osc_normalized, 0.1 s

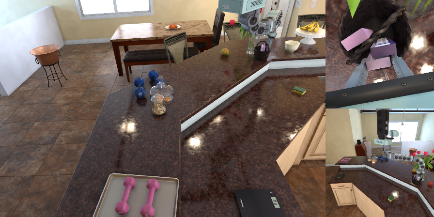R 749 101 138, -4 4 -100, 72 69 0, 52. Base. Camera -1499 -960 1008, 49 65 -58, 77 -64 -6

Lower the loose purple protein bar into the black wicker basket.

[-0.001, 0.001, 0.056, 0.000, 0.000, 0.000, 0.05, 0.000, 0.000, 0.000]
